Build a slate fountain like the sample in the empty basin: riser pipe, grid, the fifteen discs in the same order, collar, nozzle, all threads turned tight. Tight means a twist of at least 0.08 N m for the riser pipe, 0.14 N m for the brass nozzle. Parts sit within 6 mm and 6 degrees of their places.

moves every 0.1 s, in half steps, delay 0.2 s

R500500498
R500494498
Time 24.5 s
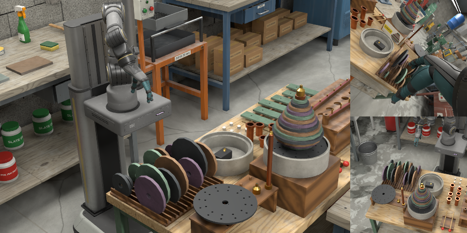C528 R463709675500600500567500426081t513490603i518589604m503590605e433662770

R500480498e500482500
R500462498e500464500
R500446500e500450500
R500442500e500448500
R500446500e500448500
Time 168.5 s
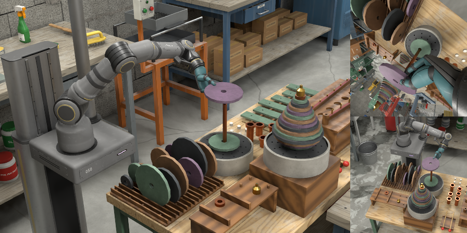C528 R528706677555484418509599487006t513526605i518544606m503545605e448669665

hold
hold
hold
R498496498498500498500
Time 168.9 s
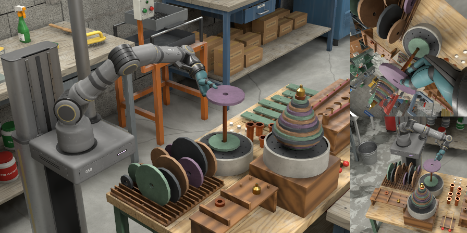C528 R529709678556482419510598485006t513526605i518544606m503545605e451672666

R498504498
R498518498496500496500
R496530498
R496532498496500498500
R498530498
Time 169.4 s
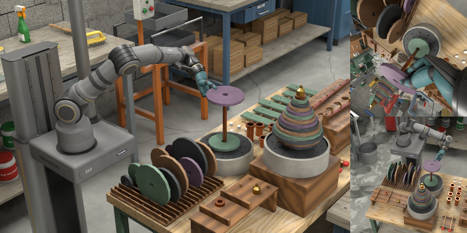C528 R529711678556481419511598485006t513526605i518544606m503545605e451672666

R498526498
R498524498500500500500
R498524498502500502500t503528488m501493497
R498532498504500502500
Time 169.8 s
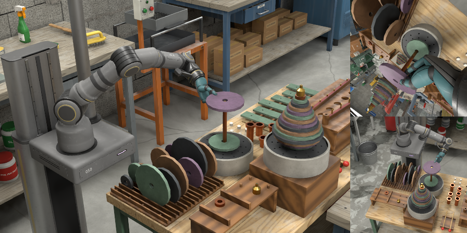C528 R529716678556480419512598483006t513526605i518544606m503545605e452674667

R498548498508500505500
R498564498510500505500e519526492
R498572498511500507500e521532490
R500576498511500507500
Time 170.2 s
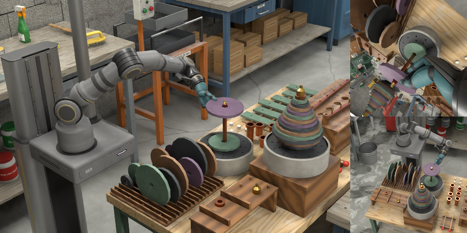C528 R529722678556483419510599486006t513526605i518544606m504545605e454676667

R500576498511500507500
R498574498511500507500
R498570498511498509500
R498554498515498510500
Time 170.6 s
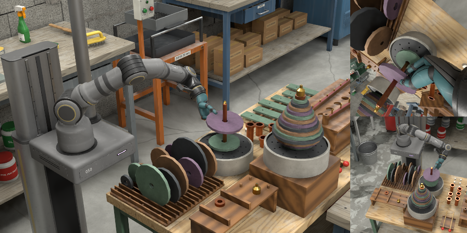C528 R529736678556491418505600493006t513526605i518544606m504545605e457682665

R498530498521500514500
R498512498526500519500
R498502498532500521500e498500464
R500500498530500521500t503529487
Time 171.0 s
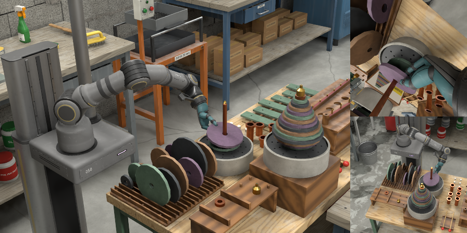C528 R529747678557503418498600502006t513526605i518544606m504545605e459685664

R500498496526500517500
R500498496517500512500
hold
Rt503527488m500491495
